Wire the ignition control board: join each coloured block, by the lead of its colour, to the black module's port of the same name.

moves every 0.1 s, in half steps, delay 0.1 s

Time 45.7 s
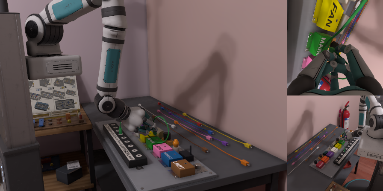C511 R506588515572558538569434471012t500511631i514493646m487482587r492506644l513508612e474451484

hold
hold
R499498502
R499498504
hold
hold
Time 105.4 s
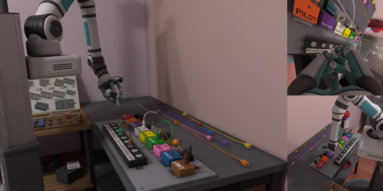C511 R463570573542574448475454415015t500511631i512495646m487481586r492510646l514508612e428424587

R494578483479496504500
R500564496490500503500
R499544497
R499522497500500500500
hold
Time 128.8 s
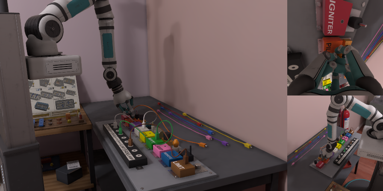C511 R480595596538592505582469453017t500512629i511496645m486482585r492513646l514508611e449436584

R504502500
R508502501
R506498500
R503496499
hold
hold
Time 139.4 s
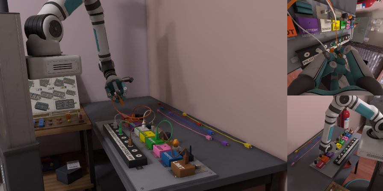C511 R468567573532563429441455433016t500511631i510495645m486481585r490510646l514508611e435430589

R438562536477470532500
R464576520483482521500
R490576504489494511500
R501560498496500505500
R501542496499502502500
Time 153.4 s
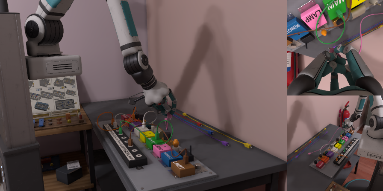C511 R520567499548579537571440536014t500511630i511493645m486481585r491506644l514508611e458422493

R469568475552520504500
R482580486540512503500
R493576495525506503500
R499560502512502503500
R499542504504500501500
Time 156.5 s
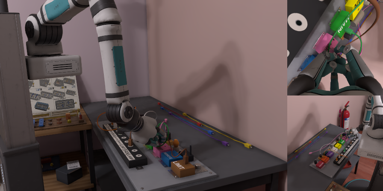C511 R509591492552562559577437499014t500511631i511493645m486481585r491506644l514508611e463452469

R490490492
R503482508
R522478526
R533478535
R533486526
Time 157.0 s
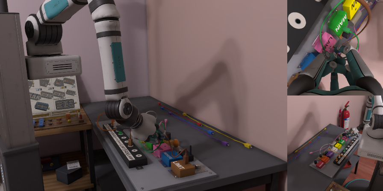C511 R510588493552562559578437499014t500511630i511493645m486481585r491506644l514508611e462450469

R522496509
R511500500
hold
hold
hold
hold
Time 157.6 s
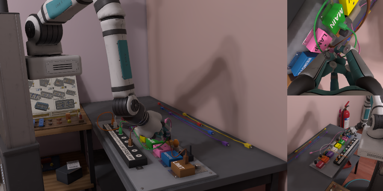C511 R515587495552562559578437499014t500511631i511493645m486481585r491506644l514508611e465449473

hold
R497502501
R497506501
R496508500
R496510500
R496510500
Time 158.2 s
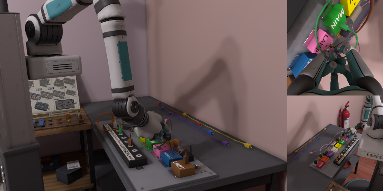C511 R514588495552562559578437499013t500511631i511493645m486481585r491506644l514508611e465450472

R496508500
R499506502
R504506501
R507506503
R507504503
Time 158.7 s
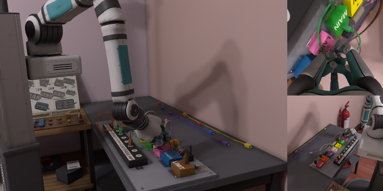C511 R515591495552562559578437499014t500511630i511493645m486481585r491506644l514508611e466452471

R503504503
R497504501497500501500
R495506502491500507500
R497506503483500517500
R499508504477500521500
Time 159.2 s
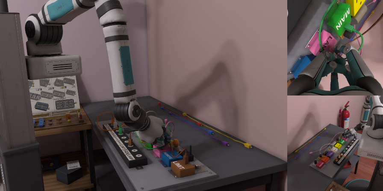C511 R515593495551565557579438500014t500511630i512494645m486481585r491506644l515508611e467453473

R499510504473500524500
R499512504473500524500
R499514504473500524500
R498516506473500526500
R496520505473500526500
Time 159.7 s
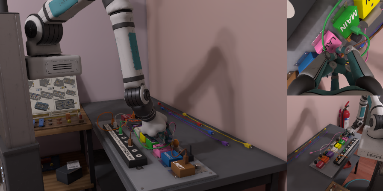C511 R516594494536584541589456512015t500512629i514498646m486481585r493509645l514508611e470443483

R499518504479500520500
R501500503507500494500
hold
R498502499
hold
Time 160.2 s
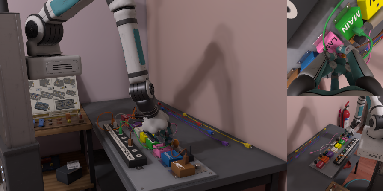C511 R515595495532588535591462514014t500512629i514496646m486481585r492508645l514508611e470442487

hold
hold
R496504499
R495504496
R498506499
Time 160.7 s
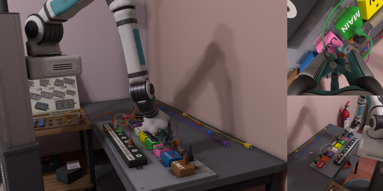C511 R516595495532588535591462514014t500512630i514496646m486481585r492507645l514508611e470442487

R500506504
R499500502
R497498501
R498498499
hold
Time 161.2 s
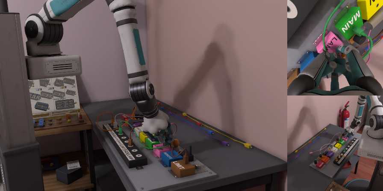C511 R515594495531588535591462514014t500512630i514496646m486481585r492507645l514508611e470442487

hold
Ri510497500r494509500
Rt500506493
Ri511497499r494509500
Ri507498500r494509501
Ri499500501r499503502
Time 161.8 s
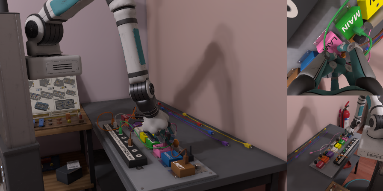C511 R516594494531588535591462514019t500511631i522494646m486481585r488514644l514508611e470441487

Ri496501501r501501502
Ri495501501
Rr502499501
hold
Rt500507492r501499500
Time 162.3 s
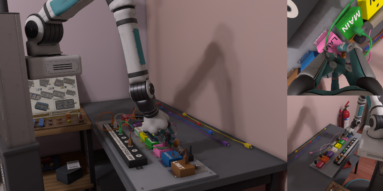C511 R515594494531588535591462514021t500511630i520494647m486481585r487517647l514508611e470441487

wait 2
R493486497500502500500
R488470491498504499500t500507493
R483448484497506497500
R481430484497512497500t500507492
R486408497497524497500t500507492
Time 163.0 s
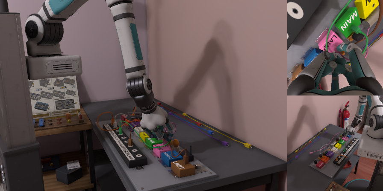C511 R514589492533588533591461512020t500511631i520494647m486481585r488517647l514508611e467436487

R493400519496536499500
R502420559497546503500
R512450593499552508500
R515474607502556512500
R516486605506556513500
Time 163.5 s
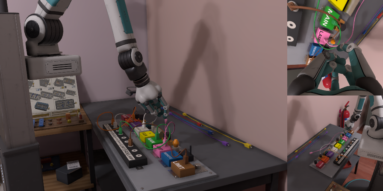C511 R513568502541590517591462481020t500511631i520494647m486481585r488517647l514508611e457416503

R514492600508556512500t500507492
R513492596510556513500
R512494593513554512500
R513496587514554512500
R509500570513546510500
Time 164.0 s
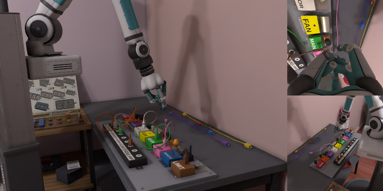C511 R517565528535594504573476436020t500511631i520494647m486481585r488517647l514508611e457412525

R504500549512534507500
R502502538512526507500t500507492
R503502536512524507500
R506500543514528508500
R507500557521540513500
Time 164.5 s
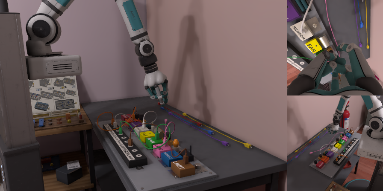C511 R519566543528596504549489413020t500511631i520494647m486481585r488517647l514508611e458414534

R509500568526550515500
R511500569528554516500
R510500566529552518500
R511502565531550519500t500507492
R510504562531550519500
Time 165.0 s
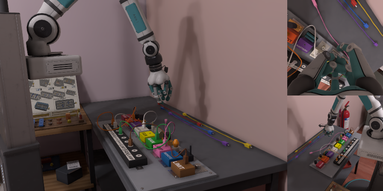C511 R522566560519597515507514401020t500511631i520494647m486481585r488517647l514508611e460417539

R510506560533550520500
R509508559533550520500
R510510560535548520500
R509524564534546522500t500507492
R511548565532542523500
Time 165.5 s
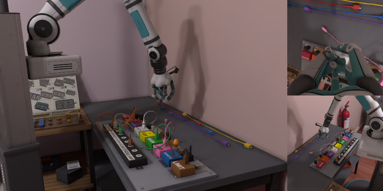C511 R524569578512592536458538417020t500511631i520494647m486481585r488517647l514508611e466423542

R510568560526534521500t500507492
R506576543517520516500
R502568527509508510500
R500552515
R499532508
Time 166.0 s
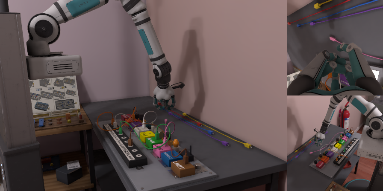C511 R526585592508586551433542439020t500510632i520494647m486481585r488517647l514508611e477441547

R499514504500498500500
Rt500507492
hold
hold
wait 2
R498498495t500507492
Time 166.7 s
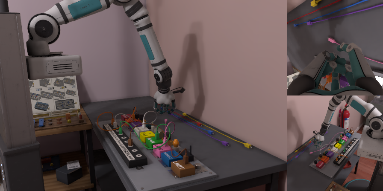C511 R527590594507586551433542439020t500511631i520494647m486481585r488517647l515508611e478445548

hold
Rt500507492
hold
hold
R501512513507502499500
R501526529516502498500
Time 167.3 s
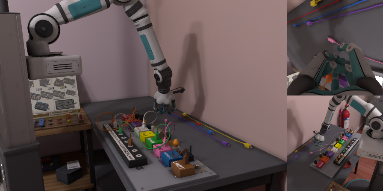C511 R527590594507585552433542439020t500511631i520494647m486481585r488517647l514508611e478445548

R504542545523502496500
R505552552527504496500t500507492
R504554545525504497500
R503546531517502496500
R501532518
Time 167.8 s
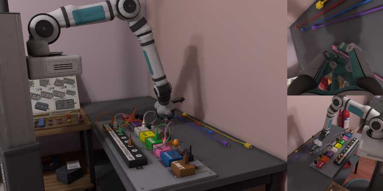C511 R528602606510573567433555450020t500511631i520494647m486481585r488517647l515508611e483460551

R501520509503500499500
Rt500507492
hold
R498500499r500501501
Ri502501501
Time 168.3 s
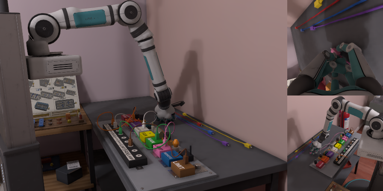C511 R528606608511572569433556452019t500511631i519493646m486481585r488516646l515508611e484467552

Rr501502501
Ri490505500r508492500
Ri485506495r511486493
Ri487505494r510488493
Ri493505496r508493494
Ri494506496
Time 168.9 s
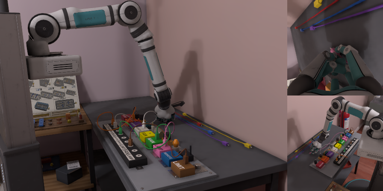C511 R528606608511572569433556452015t500511631i512495647m486481585r492509646l515508611e484467552

Ri494507496
hold
hold
hold
hold
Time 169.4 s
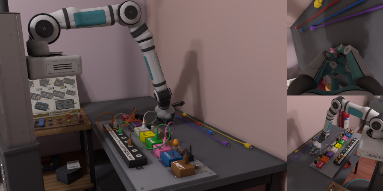C511 R528606608511572569433556452015t500511631i513495647m486481585r492509646l515508611e484467552

R499482497
R500466496501500498500
R503444488500500496500
R504428480496498494500
R511408468490490487500
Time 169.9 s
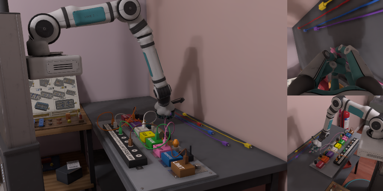C511 R529600607512572569434557452014t500511631i514496647m486481585r492509646l515508611e483461551

R513400456480480479500
R509406445473470472500
R502422441465462469500
R496442436462460472500
R489458435461458474500
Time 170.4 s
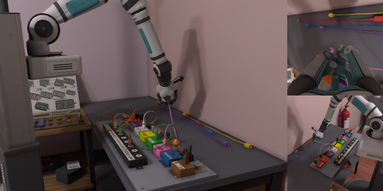C511 R531576595515581556458557429015t500511631i514496647m486481585r492509646l515508611e474436546

R486472434459458473500
R484478431459458473500
R481480430460458475500
R479484429462456476500
R478488426462454476500
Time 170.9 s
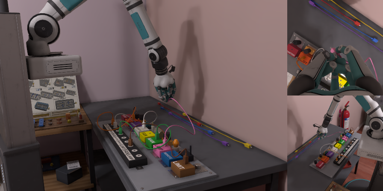C511 R528569576520593531502531405015t500511631i514496647m486481585r492509646l515508611e465423543

R476490426461454478500
R475492423463454479500
R473496422465456480500
R477498435472464484500
R481500451481474488500
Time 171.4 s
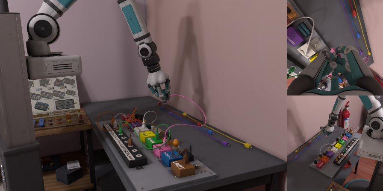C511 R523566556531595510545495411015t500511631i514496647m486481585r492509646l515508611e459415539

R482502458487480490500
R483502461488480491500
R484500455487476490500
R475500428481466488500
R467500400477456482500
